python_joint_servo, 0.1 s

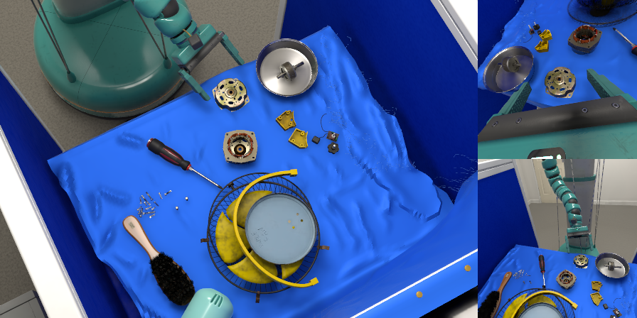R joints -37 0 -4 21 -34 -11 -148, 558 130 67, 76 29 -58, 36 -93 0, 110. Torso joints 861. Camera 1124 -160 1638, -23 14 -96, 46 89 2
arm.servo_j([-0.645, 0.008, -0.073, 0.358, -0.595, -0.192, -2.585])
arm.gripper.move(0.110)
torso.move(0.861)

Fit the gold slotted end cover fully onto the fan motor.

arm.servo_j([-0.630, 0.016, -0.074, 0.342, -0.618, -0.180, -2.561])
arm.gripper.move(0.100)
